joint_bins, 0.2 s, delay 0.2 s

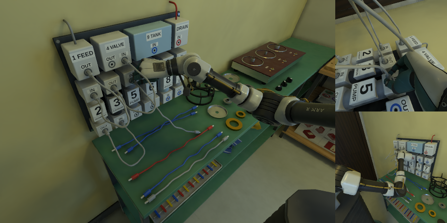R joints 26 46 92 66 -40 -55, 633 -449 1087, 75 -18 -63, 58 64 50, 2, tips 18 35 124, 16 59 125, 7 45 63, -10 43 56, -22 42 51. Torso joints 374. Base. Camera 388 119 1481, 15 -73 -67, -98 -21 1

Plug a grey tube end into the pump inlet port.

123 129 134 125 130 134 0 127 120 132 126 135 132 128 127 130 128 127 129 128 127 130 128 128 128 128
